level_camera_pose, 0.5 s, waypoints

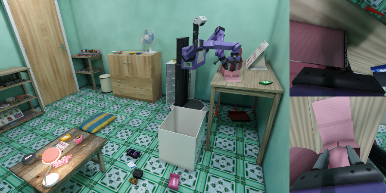R 819 450 1534, 1 100 -1, -97 1 26, 55. L 875 508 1737, 47 87 -13, 26 0 97, 14. Base. Camera 950, -3 40 91, 100 7 0
R705612633501600499403501526055 L719627684547587487526500597014 B500500500

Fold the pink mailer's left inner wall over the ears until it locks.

R705616633500600500404500526056 L719630685549586487527499596029
